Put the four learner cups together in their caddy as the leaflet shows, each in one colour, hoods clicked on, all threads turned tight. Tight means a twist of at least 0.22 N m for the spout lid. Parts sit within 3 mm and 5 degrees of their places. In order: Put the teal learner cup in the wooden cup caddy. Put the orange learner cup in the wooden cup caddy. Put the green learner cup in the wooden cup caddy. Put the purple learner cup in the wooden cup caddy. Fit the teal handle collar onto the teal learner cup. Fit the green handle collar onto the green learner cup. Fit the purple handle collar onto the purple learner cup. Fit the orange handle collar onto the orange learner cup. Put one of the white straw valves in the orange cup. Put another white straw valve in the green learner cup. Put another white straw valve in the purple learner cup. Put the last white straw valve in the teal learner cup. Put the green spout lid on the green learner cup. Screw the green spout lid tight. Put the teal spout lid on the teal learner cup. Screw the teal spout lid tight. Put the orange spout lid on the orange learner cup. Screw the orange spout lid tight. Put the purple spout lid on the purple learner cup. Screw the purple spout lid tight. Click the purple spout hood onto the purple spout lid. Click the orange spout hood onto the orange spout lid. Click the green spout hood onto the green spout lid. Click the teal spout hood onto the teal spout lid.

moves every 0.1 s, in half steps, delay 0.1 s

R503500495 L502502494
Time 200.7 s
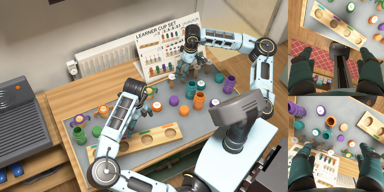C554 R548783492500600501434501425112t519434631i519566631m481566631r481434631e622739473 L489769409499600500565501576112t519566631i519434631m481434631r481566631e467726331

R499500494500498500500
R498500492500490500500
R501500488500476500500
R501500484500460500500
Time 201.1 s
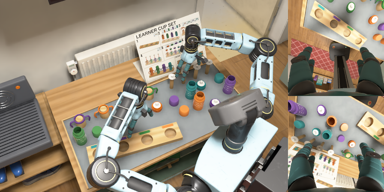C554 R548783492500600501439501421112t519434631i519566631m481566631r481434631e623739473 L489769409499600500565501576112t519566631i519434631m481434631r481566631e467726331

R502500479500442500500
R501500474498424499500
R501500469498408499500e494500501
R501498467498392499500
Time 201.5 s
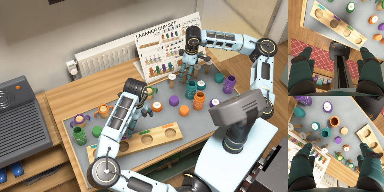C554 R548783489500600501468501405112t519434631i519566631m481566631r481434631e623739473 L489769409499600500565501576112t519566631i519434631m481434631r481566631e467726331

R502498465500380500500
R504498462500372500500
R505500460498364499500e499506502
R506500458498360499500e500500500
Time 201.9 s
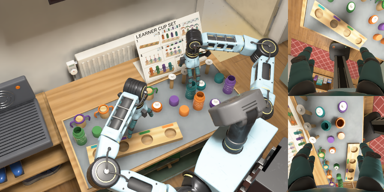C554 R549783484500600501538501408112t519434631i519566631m481566631r481434631e624739472 L489769409499600500565501576112t519566631i519434631m481434631r481566631e468726331

R504500457498358499500
R506498458500360500500
R506500458500366500500
R507500461498372499500e502506501
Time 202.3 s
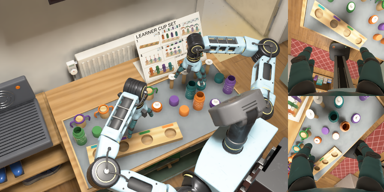C554 R550783477500600501597500476112t519434631i519566631m481566631r481434631e626740472 L489769409499600500565501576112t519566631i519434631m481434631r481566631e468726331

R507500464498382499500e502506501
R507500468498394499500e502506501
R506500473500410500500e504506501
R506500477500426500500e504508501
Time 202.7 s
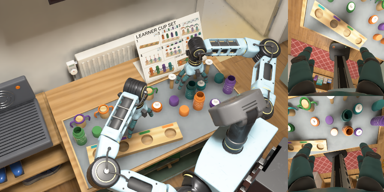C554 R551783472500600500594500534112t519434631i519566631m481566631r481434631e626740472 L489769409499600500565501576112t519566631i519434631m481434631r481566631e467726331

R503500481499444502500e503504499
R503500485498462499500
R501500488498480499500
R500500493
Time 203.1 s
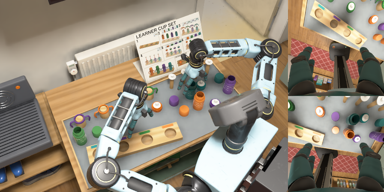C554 R552783470500600500577500563112t519434631i519566631m481566631r481434631e627739472 L489769409499600500565501576112t519566631i519434631m481434631r481566631e468726331

hold
hold
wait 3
R499498490
R498498489
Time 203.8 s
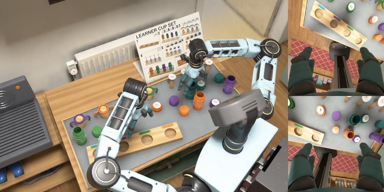C554 R552783470500600500577500564112t519434631i519566631m481566631r481434631e627739472 L489769409499600500565501576112t519566631i519434631m481434631r481566631e468726331

hold
hold
hold
hold
B504497493
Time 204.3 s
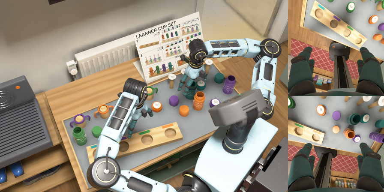C554 R551783469500600500577500564112t519434631i519566631m481566631r481434631e627739472 L489769409499600500565501576112t519566631i519434631m481434631r481566631e468726331

B511492479
B520486463
B527480449
B533475439
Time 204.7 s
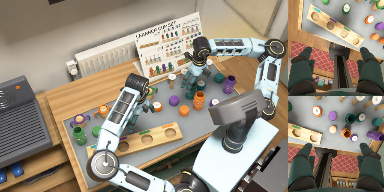C554 R559782475500600501582499558112t519434631i519566631m481566631r481434631e636740476 L492769419499600501571500570112t519566631i519434631m481434631r481566631e465726355

B537472433
B538471432
B535473436
B530478445
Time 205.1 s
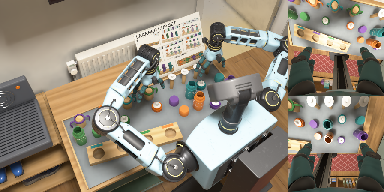C554 R581784500500600499591500541112t519434631i519566631m481566631r481434631e657740482 L504770459499600499583501555112t519566631i519434631m481434631r481566631e466726398

B522484458
B514490474
L496500495
hold
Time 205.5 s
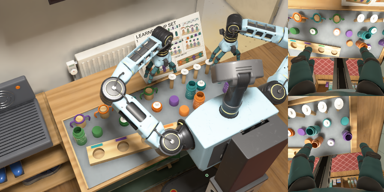C554 R595783508500600499595500531112t519434631i519566631m481566631r481434631e666740483 L515770475499600500589501546112t519566631i519434631m481434631r481566631e468726415

hold
hold
hold
hold
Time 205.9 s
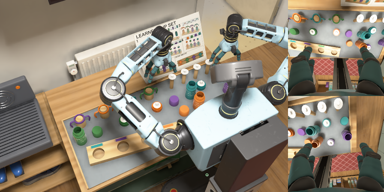C554 R595783508500600500595500531112t519434631i519566631m481566631r481434631e666740483 L514769475499600500589501546112t519566631i519434631m481434631r481566631e468726415

hold
hold
R503512488t500502500i500498500m500498500r500502500 L509510501501500498500t500498500i500502500m500502500r500497500
R510530478t500512500i500488500m500488500r500512500 L521524512t500488500i500512500m500512500r500488500
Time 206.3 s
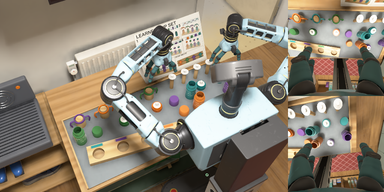C554 R595783508500600500595500531112t519434631i519566631m481566631r481434631e666740483 L514770475499600500589501546112t519566631i519434631m481434631r481566631e468726415

R519554465 L539544524t500488500i500512500m500512500r500488500
R526570455t500511500i500489500m500489500r500511500 L554558534t500489500i500511500m500511500r500489500
R532584445t500511499i500490499m500490499r500510499 L567572540t500489500i500511500m500511500r500489500
R534590441t500511500i500489500m500489500r500511500 L575580546501500498500t500489500i500511500m500511500r500489500
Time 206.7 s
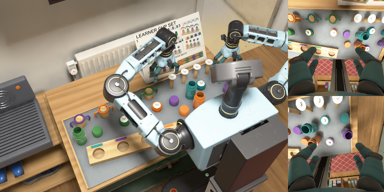C554 R597791503500600500595500531092t519446631i519554632m481554632r481446632e670744480 L520776479499600500589501546092t519554631i519445631m481445631r481554631e472728420

R532586442t500511500i500489500m500489500r500511500 L579586548t500489500i500511500m500511500r500489500
R526576450t500505500i500489500m500489500r500511500 L580588549t500496500i500511500m500511500r500490500
R519558460500500500500t500505500i500496500m500496500r500504500 L580590549t500496500i500504500m500504500r500496500
R514542471i500496500m500496500r500504500 L580588549t500496500i500504500m500504500r500496500
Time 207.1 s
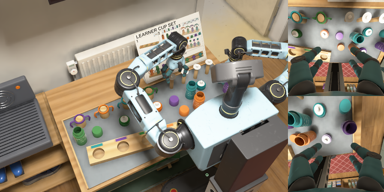C554 R603807493500600500595500531066t519459631i519541631m481541631r481459631e677751473 L535792489500600499589501546067t519542631i519459632m481459632r481541631e485736434

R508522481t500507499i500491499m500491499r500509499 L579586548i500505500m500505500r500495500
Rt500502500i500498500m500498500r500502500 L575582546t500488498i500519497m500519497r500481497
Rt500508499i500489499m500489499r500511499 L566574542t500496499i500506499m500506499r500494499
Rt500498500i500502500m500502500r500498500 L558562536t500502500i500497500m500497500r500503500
